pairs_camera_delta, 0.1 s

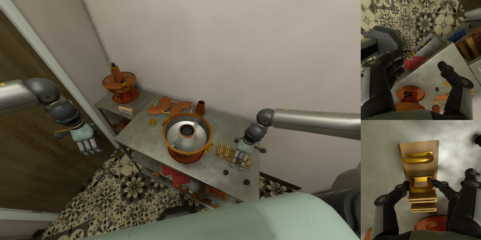R 348 201 725, 0 66 75, -43 68 -59, 43, tips 0 -31 145, 23 92 137, 0 30 146, -23 93 137. L -412 115 591, 0 66 75, -32 -71 62, 74, tips 0 47 145, 23 -44 146, 0 -45 147, -23 -45 147. Base. Head -10 48. Camera 730, 0 -66 -75

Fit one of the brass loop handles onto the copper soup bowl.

R: position x=+0 y=+0 z=+0 grip=-15 thumb thumb_x=+0 thumb_y=+25 thumb_z=-9 index index_x=+0 index_y=-7 index_z=+4 middle middle_x=+0 middle_y=-38 middle_z=-16 ring ring_x=+0 ring_y=-4 ring_z=+3 | L: position x=+0 y=+0 z=+0 rotation rx=+0.0 ry=+0.0 rz=+0.0 grip=+1 thumb thumb_x=+0 thumb_y=+0 thumb_z=+0 index index_x=+0 index_y=+0 index_z=+0 middle middle_x=+0 middle_y=+0 middle_z=+0 ring ring_x=+0 ring_y=+0 ring_z=+0 | base forward=+0 left=+0 turn_left=+0.0
